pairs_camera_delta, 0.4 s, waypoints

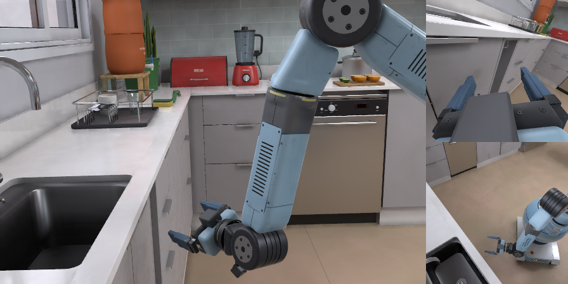R -50 181 1048, -62 -7 78, 67 -57 48, 94. Camera 1269, -3 -97 -23

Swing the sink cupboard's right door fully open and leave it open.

position x=-21 y=+17 z=-59 rotation rx=+12.7 ry=+5.7 rz=+26.0
